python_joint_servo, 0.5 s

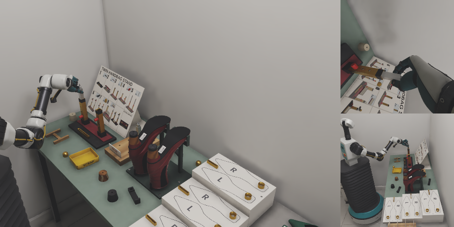R joints 49 -5 79 -1 -65 -63, 730 -217 237, 57 -48 -67, 67 75 3, 14, tips 15 32 125, 23 60 125, 6 62 125, -10 43 56, -22 42 51. Torso joints 294. Base. Camera -808 -903 1076, 85 10 -52, 12 -99 0
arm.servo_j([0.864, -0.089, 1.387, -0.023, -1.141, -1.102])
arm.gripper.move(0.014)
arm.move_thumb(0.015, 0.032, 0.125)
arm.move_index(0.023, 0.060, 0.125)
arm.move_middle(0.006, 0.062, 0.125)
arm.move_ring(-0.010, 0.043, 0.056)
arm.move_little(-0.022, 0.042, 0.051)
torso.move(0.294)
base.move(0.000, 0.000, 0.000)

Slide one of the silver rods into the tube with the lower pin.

arm.servo_j([0.834, -0.089, 1.374, -0.023, -1.096, -1.104])
arm.gripper.move(0.000)
arm.move_thumb(0.017, 0.049, 0.120)
arm.move_index(0.021, 0.049, 0.121)
arm.move_middle(0.006, 0.057, 0.123)
arm.move_ring(-0.010, 0.042, 0.056)
